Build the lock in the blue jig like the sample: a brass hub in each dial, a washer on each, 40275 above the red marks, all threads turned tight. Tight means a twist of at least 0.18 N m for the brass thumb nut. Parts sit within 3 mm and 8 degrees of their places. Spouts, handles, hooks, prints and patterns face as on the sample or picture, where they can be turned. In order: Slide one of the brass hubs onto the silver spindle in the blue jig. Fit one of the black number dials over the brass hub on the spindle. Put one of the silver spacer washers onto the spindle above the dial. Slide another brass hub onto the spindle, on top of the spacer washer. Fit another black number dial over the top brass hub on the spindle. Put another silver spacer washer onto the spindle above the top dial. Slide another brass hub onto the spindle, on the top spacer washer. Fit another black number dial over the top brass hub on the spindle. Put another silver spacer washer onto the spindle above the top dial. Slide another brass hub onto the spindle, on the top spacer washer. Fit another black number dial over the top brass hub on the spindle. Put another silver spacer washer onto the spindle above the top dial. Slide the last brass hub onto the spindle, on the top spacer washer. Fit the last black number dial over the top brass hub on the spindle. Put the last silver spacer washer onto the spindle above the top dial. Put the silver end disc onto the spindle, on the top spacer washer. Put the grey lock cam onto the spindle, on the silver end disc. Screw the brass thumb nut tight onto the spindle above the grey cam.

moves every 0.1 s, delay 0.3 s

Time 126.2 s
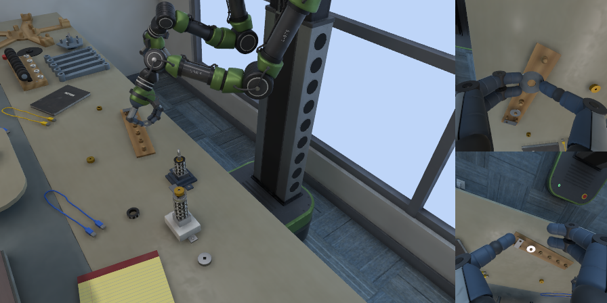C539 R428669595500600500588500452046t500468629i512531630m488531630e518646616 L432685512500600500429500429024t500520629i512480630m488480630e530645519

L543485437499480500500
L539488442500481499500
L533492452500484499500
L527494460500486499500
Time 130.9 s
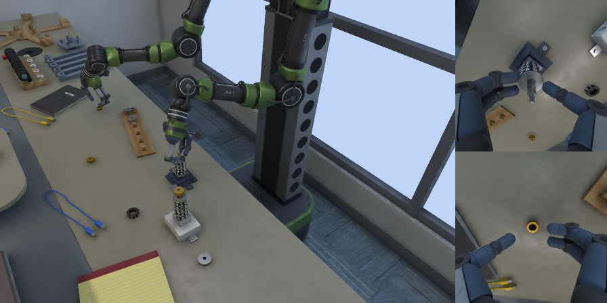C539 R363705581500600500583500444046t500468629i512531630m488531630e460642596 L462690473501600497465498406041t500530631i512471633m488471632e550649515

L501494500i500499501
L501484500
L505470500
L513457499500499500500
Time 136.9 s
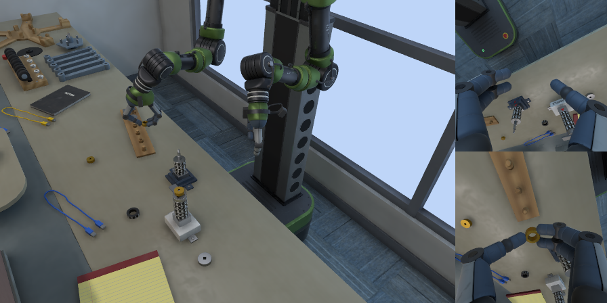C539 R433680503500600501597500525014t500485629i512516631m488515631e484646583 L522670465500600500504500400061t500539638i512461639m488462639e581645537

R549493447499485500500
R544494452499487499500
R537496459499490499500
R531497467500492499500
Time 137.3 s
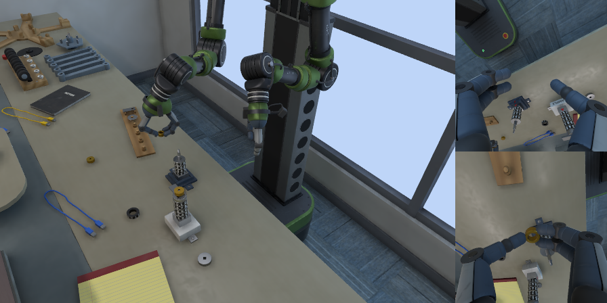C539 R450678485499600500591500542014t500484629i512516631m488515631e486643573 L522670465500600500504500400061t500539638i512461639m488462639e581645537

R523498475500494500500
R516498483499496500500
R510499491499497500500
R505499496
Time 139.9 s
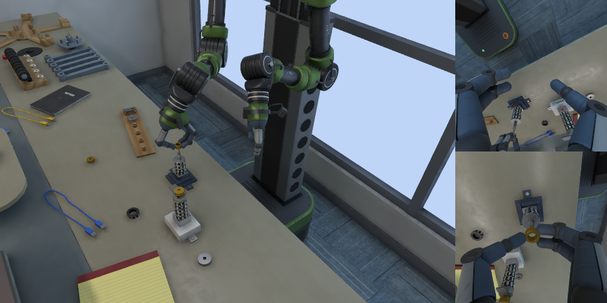C539 R462679472502600503585496553014t500484629i512516631m488515631e488639564 L522670465500600500504500400061t500539638i512461639m488462639e581645537

R500521501
R501520501
R501517501
hold
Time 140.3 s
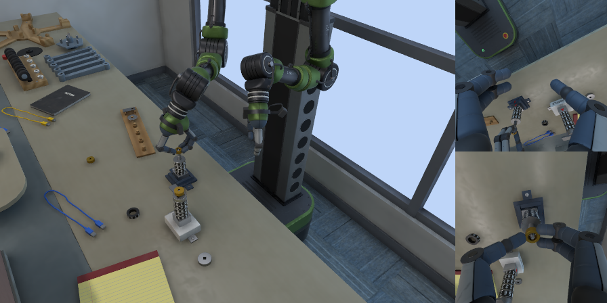C539 R462685472502600504585496553014t500484629i512516631m488515631e488639564 L522670465500600500504500400061t500539638i512461639m488462639e581645537

R500505501
hold
hold
hold
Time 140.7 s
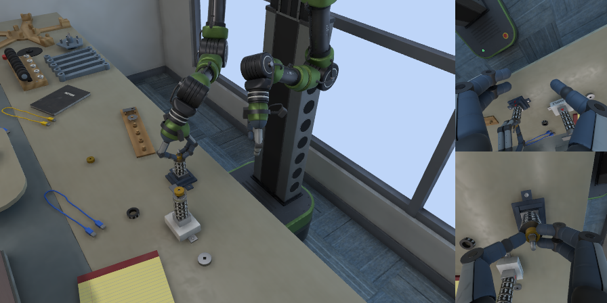C539 R462689472502600504585496553014t500484629i512516631m488515631e488640565 L522670465500600500504500400061t500539638i512461639m488462639e581645537

Rt500501500i500498499
Ri500499500m500499500
Rt500499500i500501500m500501500
Rt500498500i500502500m500502500
Rt500496500i500504500m500504500
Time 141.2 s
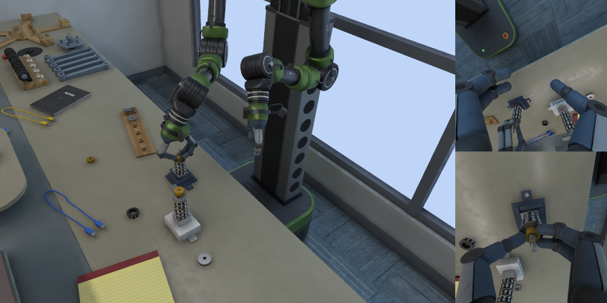C539 R462689472502600504585496553014t500484630i512516631m488515631e488640565 L522670465500600500504500400061t500539638i512461639m488462639e581645537

Rt500496500i500505500m500505500
Rt500488500i500512500m500512500
Rt500481506i500518507m500519506
Rt500484508i500517509m500516508
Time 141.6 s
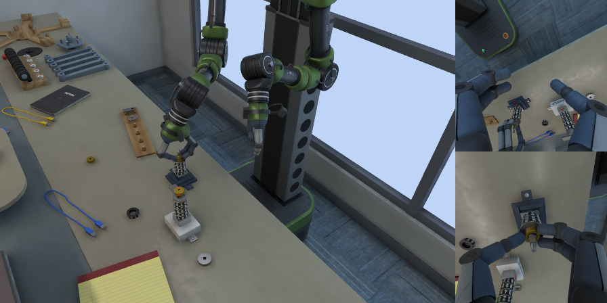C539 R462689472502600503585496553020t500481630i512518631m488518631e488640565 L522670465500600500504500400061t500539638i512461639m488462639e581645537

Rt500488508i500512508
Rm500506505
hold
R500498501t500499501
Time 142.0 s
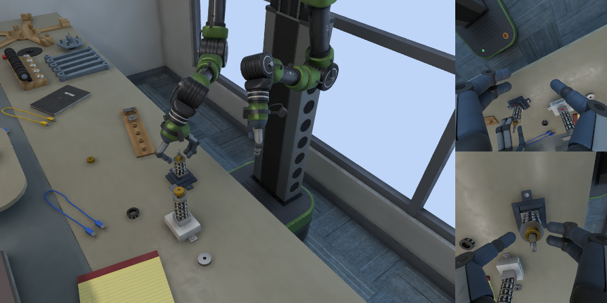C539 R462689472502600503585496553055t500464636i512536638m488535637e488640565 L522670465500600500504500400061t500539638i512461639m488462639e581645537

R500490501
R500480503 L499498501
R496467509500502500500 L496493499500501500500
R490460518500504500500 L488489497500503500500
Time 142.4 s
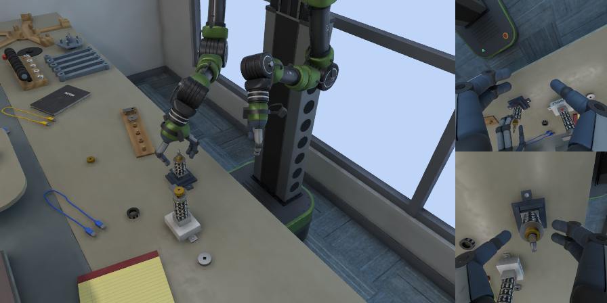C539 R462689472502600503585496553063t500460639i512540640m488539641e488640565 L522670465500600500504500400061t500539638i512461639m488462639e581645537

R479468534500507500500 L470489491500506500500
R469482549500510501500 L451493485500510500500
R462497561500513501500 L434496479500511500500
R459506565500515501500 L424498476500512500500
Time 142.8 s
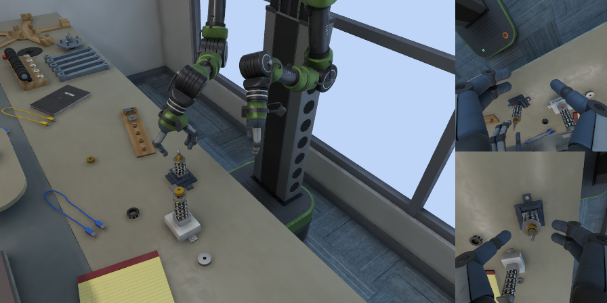C539 R459678476502600503586496550063t500459639i512540640m488539641e487640567 L519667464500600500502500400061t500539638i512461639m488462639e578646534

R458512567500516501500 L420499475500511500500
R459515567500516501500 L419500474499509500500
R459517567500517501500 L419502474499508501500
R459517567500518501500 L420504474499507501500
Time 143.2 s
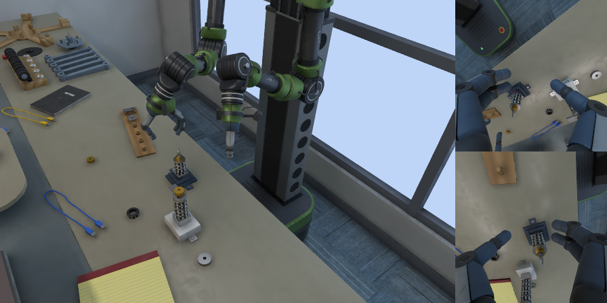C539 R446679495502600502593497537063t500459639i512540640m488539641e486645580 L497667456500600501490501401061t500539638i512461639m488462639e561649519

R459518567500519501500 L421509474500506501500
R459519566500520502500 L421515474500505501500
R460520566500521502500 L423524475
R460520565500521502500 L427532476499503501500
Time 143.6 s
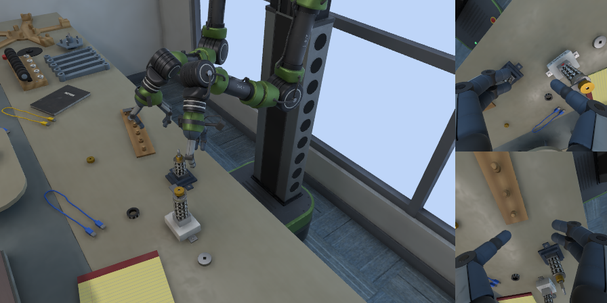C539 R433684516502600501598498518063t500459639i512540640m488539641e487648593 L472668447501600500481500402061t500539638i512461639m488462639e542647507

R461520565500521501500 L434543478
R461519563500521501500 L442552480499502501500
R465518558500520501500 L452556484
R468517552500518501500 L460555487
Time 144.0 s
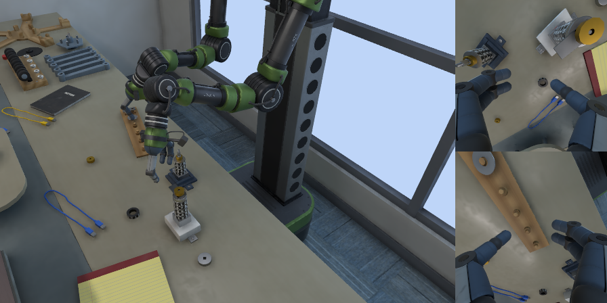C539 R419691536501600500600499496063t500459639i512540640m488539641e490649601 L448677439501600500478500402061t500539638i512462639m488462639e525641498

R474515544500515501500 L469550490
R479514535500512501500 L476543492
R486513525500508501500 L485533495500501501500
R491511516500505501500 L492524497
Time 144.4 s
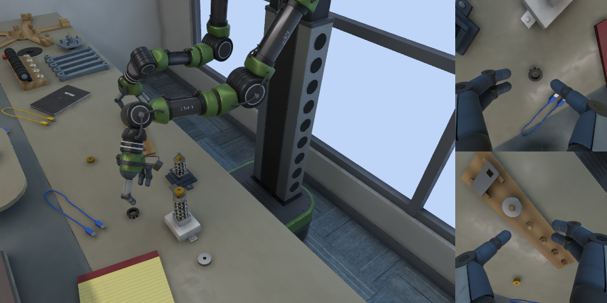C539 R408696552501600500597499476063t500459639i512540640m488539641e491649604 L434694434501600500477500403061t500539638i512462639m488462639e513634492

R496507509 L497514499
L499507499
R500501501
hold
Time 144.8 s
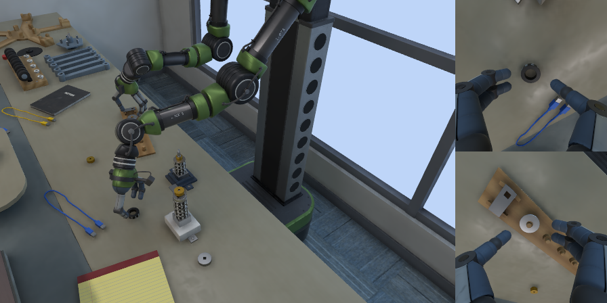C539 R404700559500600499595499468063t500459639i512540640m488539641e491649604 L430703432501600500476500403061t500539638i512462639m488462639e508629490

hold
hold
hold
hold
hold
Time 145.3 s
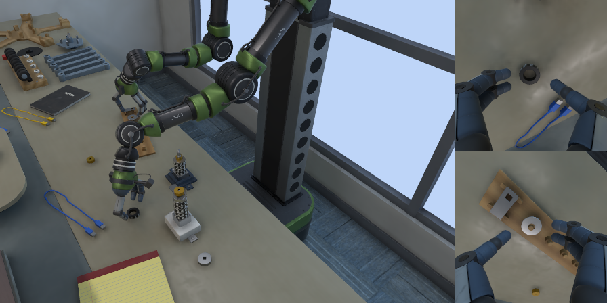C539 R404701559500600500595500468063t500459639i512540640m488539641e491649604 L429704432500600500476500403061t500539638i512462639m488462639e508629489

R501499500
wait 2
R501506499t500505493i500495493m500495493 L501505501t500495493i500505493m500505493
R500512499 L502512502
R500518499t500505493i500495493m500496493 L502517502t500496493i500504493m500505493
R500519500t500505495i500495495m500496495 L502519502t500496496i500504496m500505497
R500516500t500505497i500495497m500495497 L501516501t500495498i500505498m500505499
R501512501t500504498i500495498m500495498 L501512500t500495499i500505499m500505499
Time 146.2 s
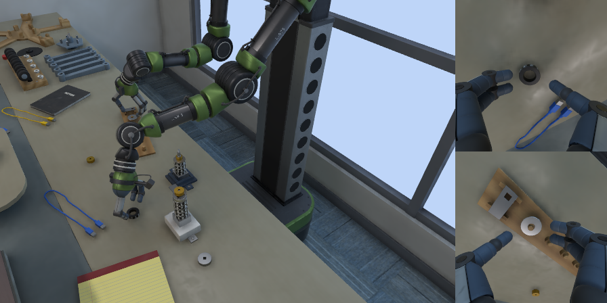C539 R404703559500600500595500468053t500464634i512535635m488534635e491649604 L430707432500600500476500403051t500535632i512466633m488467633e507629489

R501507501t500503499m500496499 Lt500495500i500505500m500505500
Rt500506500i500495500m500494500 Lt500495500i500505500m500505500
Rt500505500i500495500m500495500 Lt500495500i500505500m500505500
Rt500505500i500495500m500495500 Lt500495500i500505500m500505500
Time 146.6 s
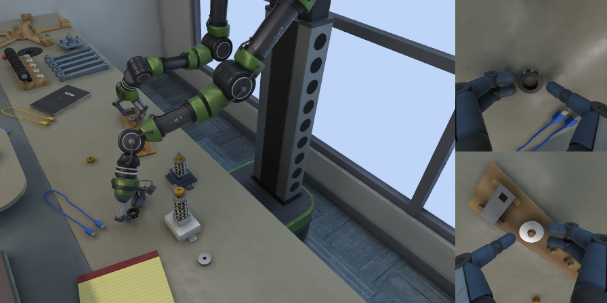C539 R404708559500600500595500468043t500469630i512529631m488530631e491649604 L430712432500600500476500403041t500530630i512471631m488472631e506627488

Rt500505500i500495500m500495500 Lt500495500i500505500m500505500
Rt500505500i500495500m500495500 Lt500499499i500501499m500501499
Rt500501500i500498500m500495500 L501500501t500497498i500502499m500502499
Rt500502499i500499499m500499499 Lt500495497i500503498m500504498
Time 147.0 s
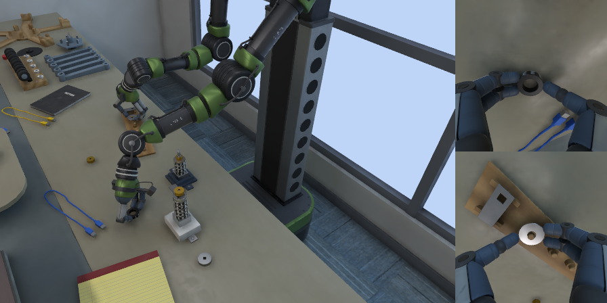C539 R404709559500600500595500468032t500475630i512524631m488524631e491649604 L430712432500600500476500403032t500525630i512476631m488476631e506627488

Rt500504497i500498498m500498498 Lt500494497i500504498
Ri500498499 Lm500505498
Rm500498499 Lt500494498
Rt500502500i500498500m500498500 Li500504499
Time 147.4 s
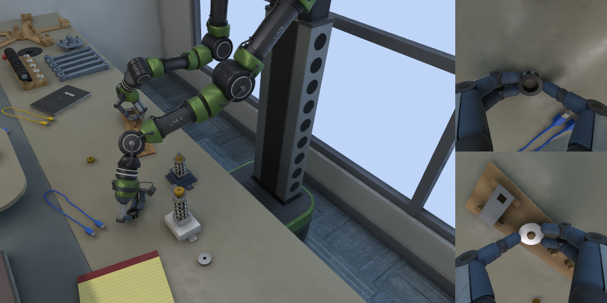C539 R404708559500600500595500468028t500477630i512522630m488521631e491649604 L430712432500600500476500403031t500524629i512476630m488477631e505627488

L501494500
L501485500
Rt500502500i500498500 L503471503
L507458508500501501500
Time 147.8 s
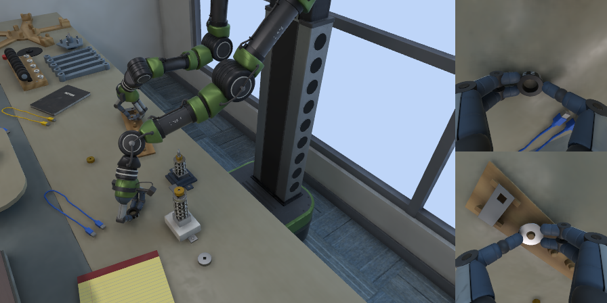C539 R404708559500600500595500468024t500480628i512521630m488520630e491649604 L430712432500600500476500403030t500524629i512477630m488477631e506627488

L514449519500503500500
L523447532500505500500
L531450544500508500500
L537454552500510500500
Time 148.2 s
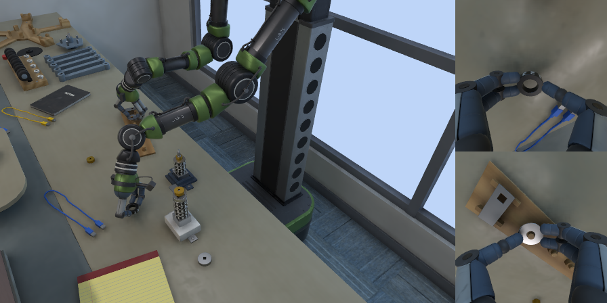C539 R404708559500600500595500468024t500480628i512521630m488521630e491649604 L431704433500600500476500403030t500524629i512477630m488477631e511632492

L540460556501511500500
L541464557501511499500
L539471555501511499500
L537477552500511499500
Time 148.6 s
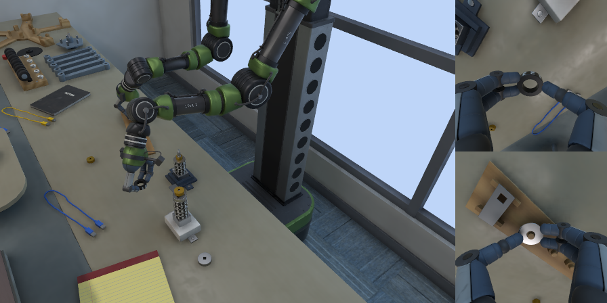C539 R404708559500600500595500468024t500480628i512521630m488520630e491649604 L439688446499600499468499405030t500524629i512477630m488477631e525642502

L533484546500510499500
L528490539500509499500
L522494531501507499500
L517497523501506500500
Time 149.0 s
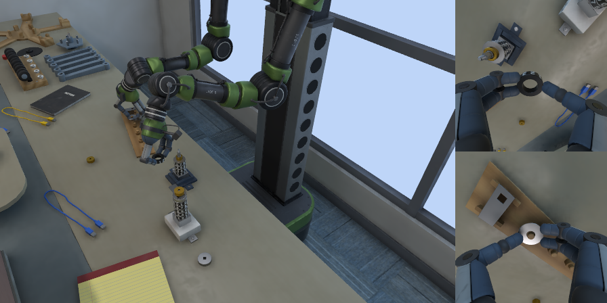C539 R404708559500600500595500468024t500480628i512521630m488520630e490649604 L451679463499600499457499410030t500524629i512477630m488477631e538647510

L511498515
L507499508
hold
hold
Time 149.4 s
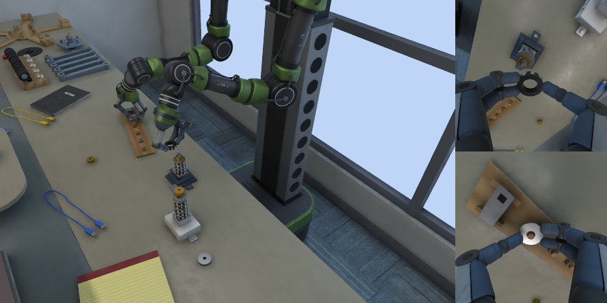C539 R404708559500600500595500468024t500480628i512521630m488520630e490649604 L457677473500600500450500413030t500524629i512477630m488477631e545648513

hold
hold
L500499501
hold
hold
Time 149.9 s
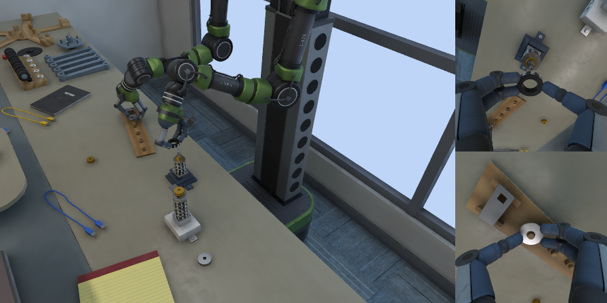C539 R404708559500600500595500468024t500480628i512521630m488520630e490649604 L458677475500600500449500414030t500524629i512477630m488477631e546648513

hold
hold
L501500501
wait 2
L505500498
L509500495501500499500
L512502493502500499500
L511505493
L508514495
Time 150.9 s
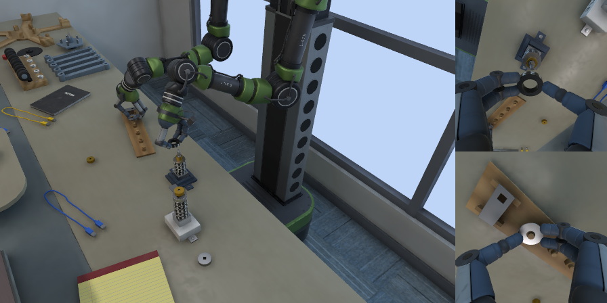C539 R404708559500600500595500468024t500480628i512521630m488520630e490649604 L459677474500600500449500414030t500524629i512477630m488477631e547649514

L505523498
L503527499
L501525500
L501521500
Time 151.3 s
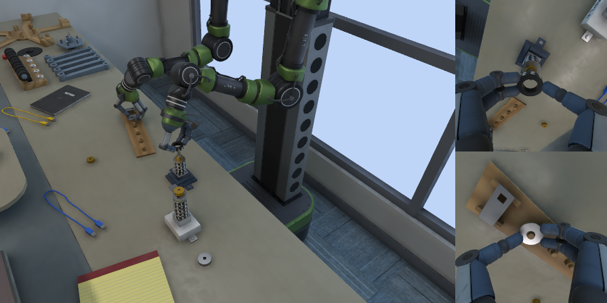C539 R404708559500600500595500468024t500480628i512521630m488520630e490649604 L462681473501600502449502414030t500524629i512477630m488477631e549649514

L501517501
L501512501
hold
hold
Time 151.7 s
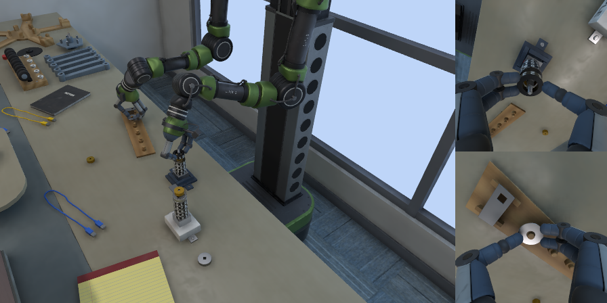C539 R404708559500600500595500468024t500480628i512521630m488520630e490649604 L462688472501600502449502414030t500524629i512477630m488477631e551649514

hold
hold
Lt500497499m500504498
Lt500499500i500501500m500501500
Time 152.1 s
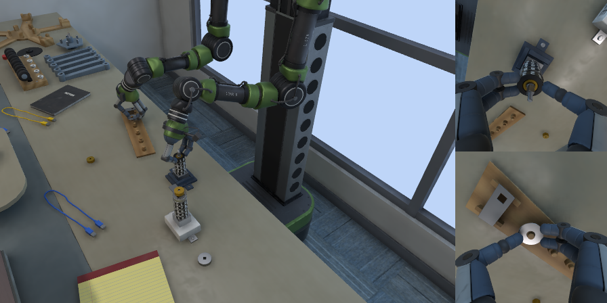C539 R404708559500600500595500468024t500480628i512521630m488520630e490649604 L462690472501600502449502414030t500524629i512477630m488477631e551649515

Lt500501500i500499500m500499500
Lt500502500i500498500m500498500
Lt500503500i500496500m500496500
Lt500504500i500495500m500495500
Lt500512507i500488507m500488507
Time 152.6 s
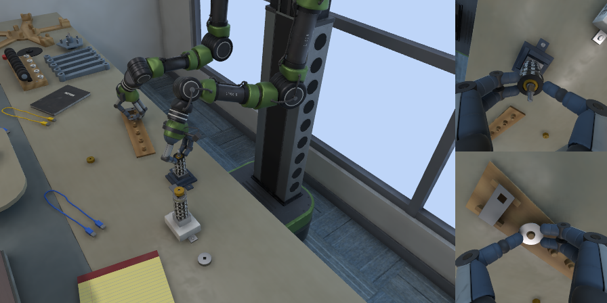C539 R404708559500600500595500468024t500480628i512521630m488520630e490649604 L462690473501600502449502414033t500526629i512475631m488476631e551649515

Lt500511508i500491507m500491507
Lt500509507i500492507m500491507
Li500496503
L501498500
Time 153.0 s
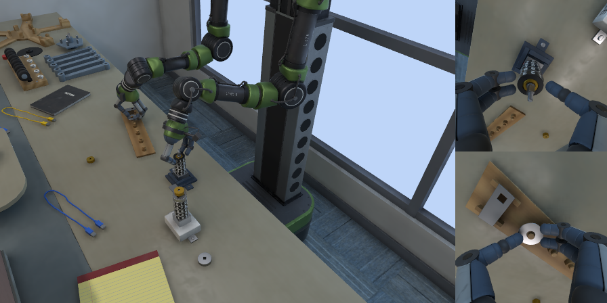C539 R404708559500600500595500468024t500480628i512521630m488520630e490649604 L462690473501600502449502414053t500536635i512465636m488466636e551649515

R501500500 L501489500
L501477499
R502498500 L502461493500497500500
R502496500 L505451484500494500500
R501489500 L511452465500487500500
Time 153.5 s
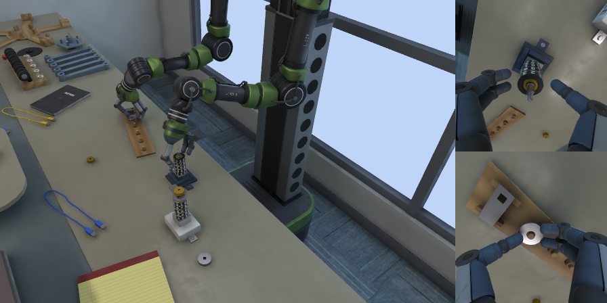C539 R404708559500600500595500468024t500480628i512521630m488520630e490649604 L462688472501600502449502414061t500539638i512462639m488461639e551649514

R500480499t500503499i500497499m500497499 L516461446500481500500
R504468494500498500500 L521474431499476499500
R510459486500495500500t500504498i500496499m500496499 L523484423499474499500
R520457470500490500500 L524491420499473499500
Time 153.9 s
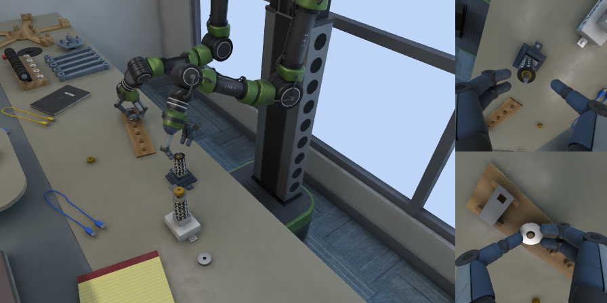C539 R404707559500600500595500468024t500480629i512521630m488520630e491649604 L464675466500600502456502410061t500539638i512462639m488461639e546648511

R530460455500485500500 L525495418499473500500
R537465444500481500500 L525497418499474500500
R541470438500479500500 L525499418498475500500
R543473436500478500500 L524499418498476500500
